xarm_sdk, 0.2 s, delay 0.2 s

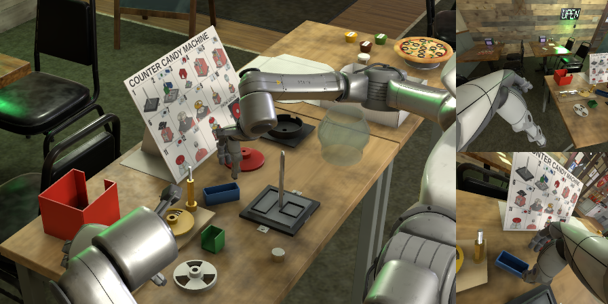R 680 -222 96, 6 6 -100, 76 -65 0, 51, tips 13 17 134, 25 84 135, 6 85 135, -11 86 131. L 444 449 392, 8 -54 -84, -99 -14 0, 104, tips 9 10 133, 25 -112 135, 6 -113 135, -11 -113 131. Base. Camera -109 1046 1092, 45 -71 -54, -85 -53 0
right.set_servo_cartesian([679.6, -222.0, 95.9, 179.8, -4.9, 49.8])
right.set_gripper_position(422)
right.move_thumb(13.1, 17.0, 133.9)
right.move_index(24.8, 84.4, 135.4)
right.move_middle(6.4, 84.8, 135.1)
right.move_ring(-11.2, 85.6, 131.4)
left.set_servo_cartesian([443.5, 449.4, 392.2, -179.9, -33.0, -82.1])
left.set_gripper_position(850)
left.move_thumb(8.8, 9.9, 133.1)
left.move_index(24.9, -112.4, 134.9)
left.move_middle(6.5, -112.6, 135.3)
left.move_ring(-11.4, -113.3, 131.3)
base.move(0.0, 0.0, 0.0)

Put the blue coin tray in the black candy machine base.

right.set_servo_cartesian([679.4, -221.9, 91.2, 179.9, -4.9, 49.8])
right.move_thumb(13.0, 16.9, 133.2)
right.move_index(24.7, 84.5, 135.4)
right.move_middle(6.4, 85.0, 135.2)
right.move_ring(-11.3, 85.5, 131.3)
left.set_servo_cartesian([443.1, 449.4, 392.1, -179.9, -33.0, -82.1])
left.move_middle(6.5, -112.5, 135.3)
base.move(0.0, 0.1, 0.0)
